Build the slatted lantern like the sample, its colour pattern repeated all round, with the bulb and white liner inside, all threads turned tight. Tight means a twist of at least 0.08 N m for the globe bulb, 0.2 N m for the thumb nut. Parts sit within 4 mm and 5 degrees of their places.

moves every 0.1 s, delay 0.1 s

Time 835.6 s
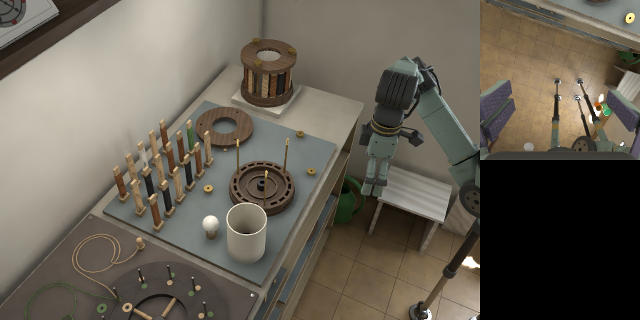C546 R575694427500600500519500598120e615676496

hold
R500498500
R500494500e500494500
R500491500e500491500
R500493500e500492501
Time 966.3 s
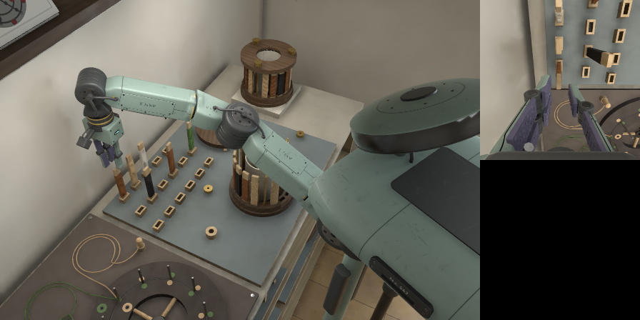C546 R411716460500600500589500454024e496687462

hold
R500510501
R500520501
R500526501
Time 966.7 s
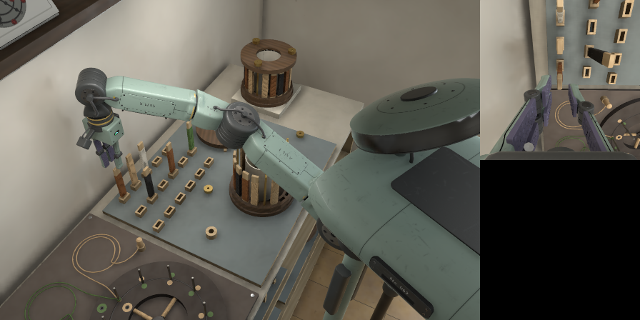C546 R411717460499600500589501454024e496687462

R500522500
R501514500
hold
hold
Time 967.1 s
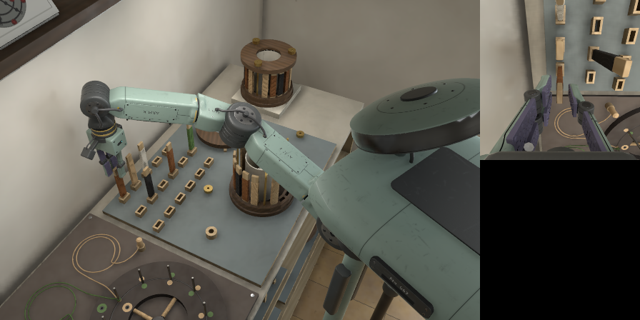C546 R411726460499600500589501453024e498691467

hold
R500499500500500500476
hold
hold
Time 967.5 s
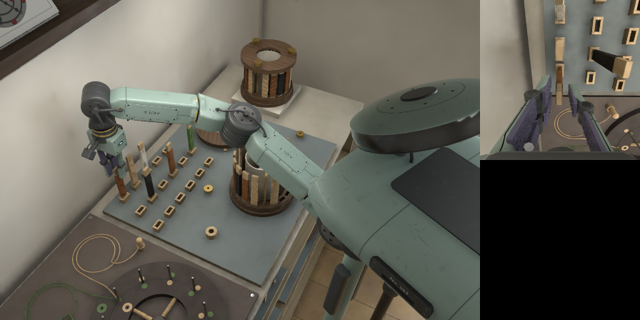C546 R412726460499600500589501453022e498691467

hold
hold
hold
hold
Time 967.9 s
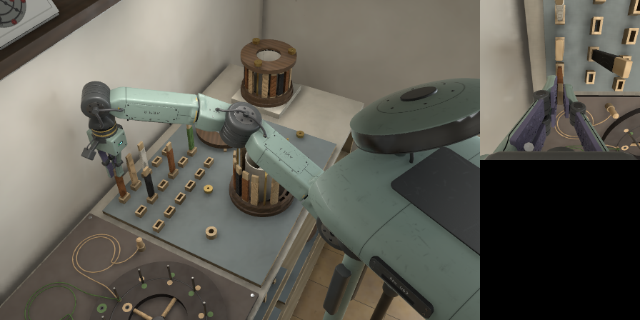C546 R412726460499600500589501453007e498691467

hold
R500495500
R500485500
R502474498500502500500
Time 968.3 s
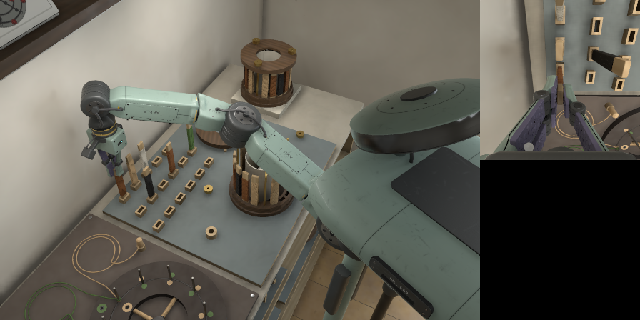C546 R412724460499600500589501453007e498691467

R508469496500505500500
R519470490500515499500
R533475484500529500500
R542482480500538500500
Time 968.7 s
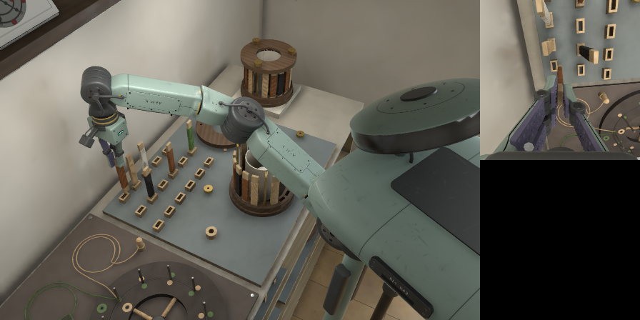C546 R417713457500600500581501441007e499685465

R546488482499540499500
R549493484498542499500
R555497487499546499500e544490526
R561499489499549499500e550491525
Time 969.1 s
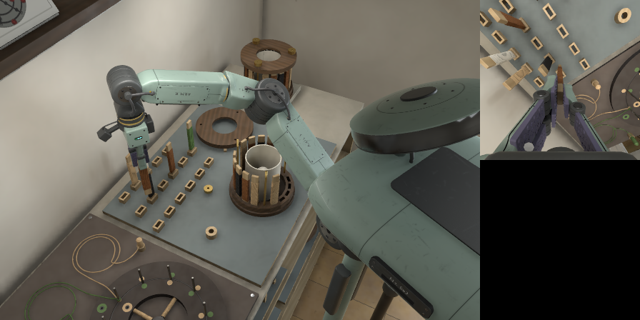C546 R436708450499600501535501406007e515678475

R565500489499552499500e551496525
R567500489499553499500e550500522
R567500489499553499500e550501518
R566500489499553499500e550502515
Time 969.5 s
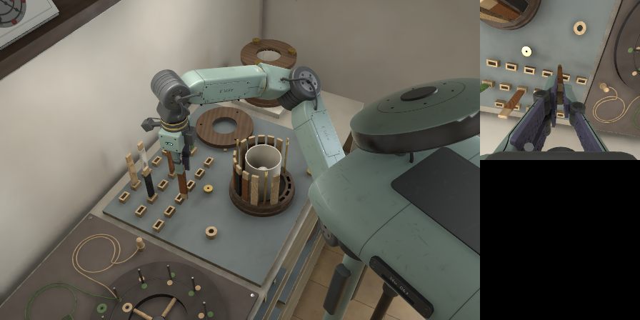C546 R463708446499600501463500407007e536676486

R567500488499553499500e553498510
R568500488499554499500e555500507
R567500489498553499500e559497500
R566500490498554499500e560501498
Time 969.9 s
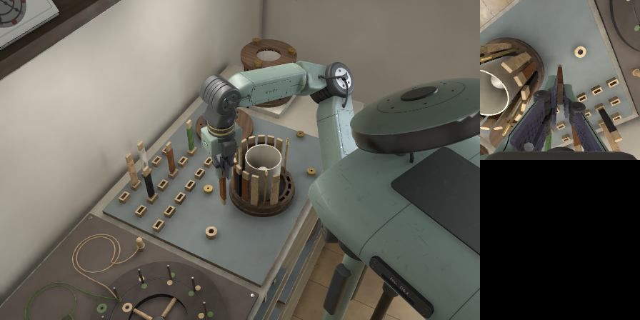C546 R490708442499600501410499457007e558676490

R567500492499554499500e567498490
R566500497499552499500e574498481
R564500504499551499500e581501472
R555500510499546499500e573507470
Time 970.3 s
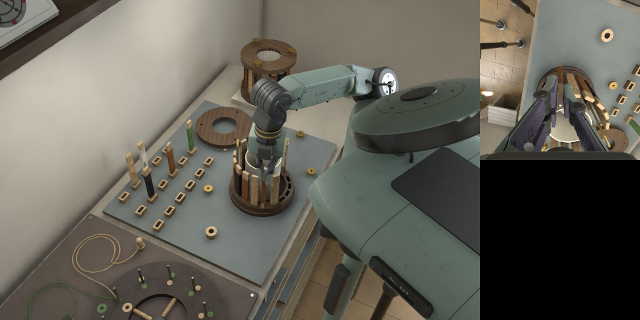C546 R517708440498600501405498530007e586675487

R544500515499538499500e554514478
R525500519499526499500e532513488
R507501523499517499500e514507495
R494504523500509499500
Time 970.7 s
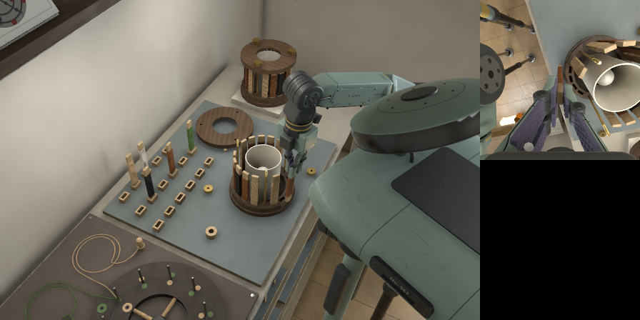C546 R532708447499600500429499571007e610680478

R488508518e498498500
R490514512e501498498
R495519506
R499517501
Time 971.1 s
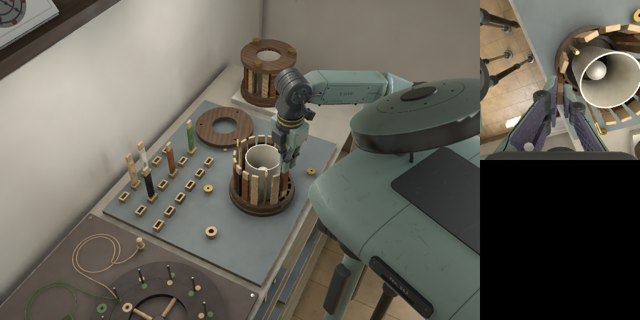C546 R528713453500600500433500574007e610680478

R500509500
hold
hold
R500501499
R500503499
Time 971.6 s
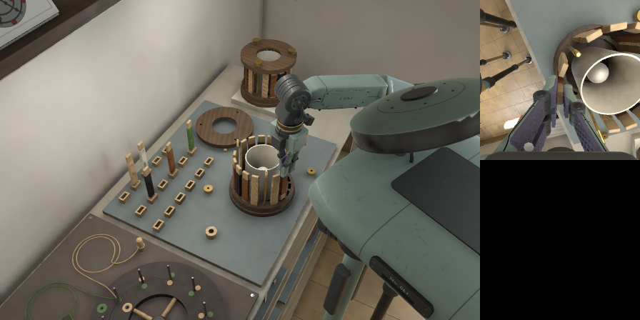C546 R528716453500600500433500574007e611681478

R500506499
R500508500
R500512500
R500514500
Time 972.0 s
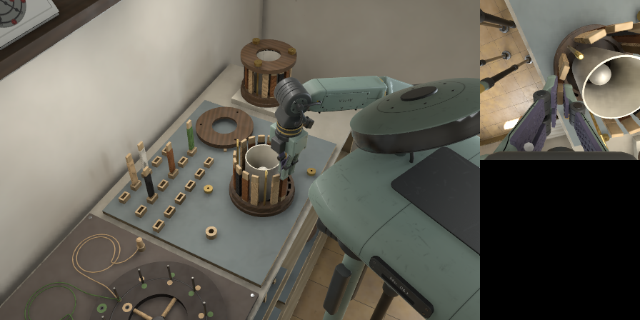C546 R528719453500600500433500574007e611681478

R500510500
hold
hold
R500501500500500500517
hold
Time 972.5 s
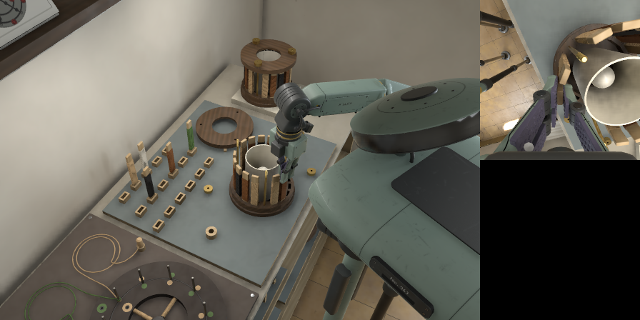C546 R528722453500600500433500574007e612683478

hold
hold
hold
hold
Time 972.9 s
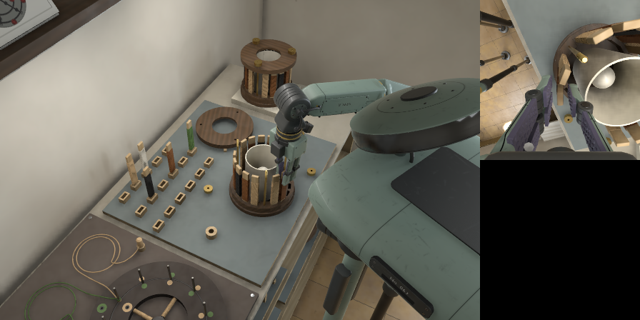C546 R528722453500600500433500574024e612683478

R500494500
R500483500
R498473500e493491499
R495468500e485492505
